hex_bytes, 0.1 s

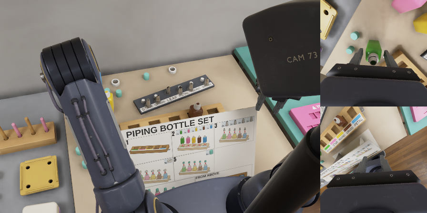R 335 629 515, 0 100 0, 97 0 -23, 38. L -172 885 571, 0 100 0, 60 0 80, 63. Base. Camera 951, 4 78 63, 100 -5 0

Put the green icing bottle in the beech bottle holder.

800800800800800800A7D800800800800800800CB9800800800
